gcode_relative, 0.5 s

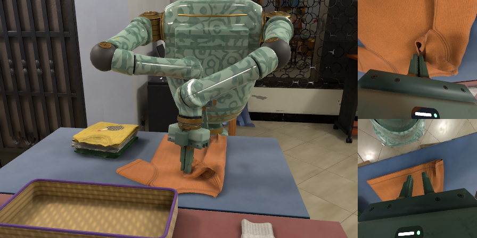R 286 -19 53, 0 20 -98, 1 98 20, 24. L 553 -43 21, 12 -6 -99, 46 89 1, 3. Base. Camera 1334 49 437, -94 -13 -32, -14 99 0

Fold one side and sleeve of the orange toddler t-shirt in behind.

T2 G91 G1 X-4.2 Y22.4 Z40.6 A0.4 B1.5 C5.0 S2.1
